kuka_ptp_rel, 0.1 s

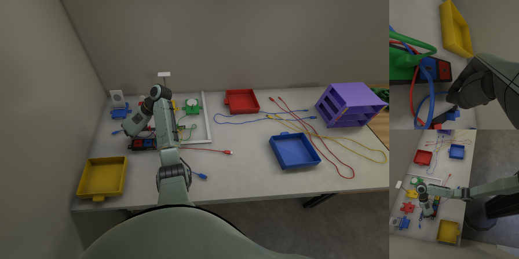R joints 6 36 74 50 -110 -120, 684 100 30, 38 29 -88, -56 83 3, 0, tips 20 48 149, 22 64 151, 8 54 75, -13 52 67. Torso joints 547. Base. Head -17 51. Camera 102 -22 720, 59 -18 -78, -29 -96 0

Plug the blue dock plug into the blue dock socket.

GRIP(0.1)
